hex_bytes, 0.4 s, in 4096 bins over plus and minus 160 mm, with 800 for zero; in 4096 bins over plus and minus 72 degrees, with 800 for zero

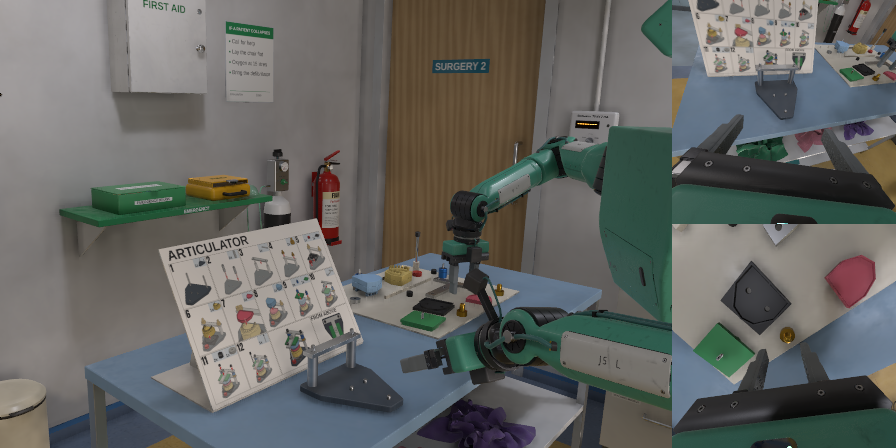R 330 460 1443, -1 100 0, 91 1 42, 45. L 169 384 851, -42 50 76, 88 1 48, 110. Base. Camera 540, 1 21 98, 100 -3 0

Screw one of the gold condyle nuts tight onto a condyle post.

83286785D7F98037DE96D7FE7F9805800800800000800800800
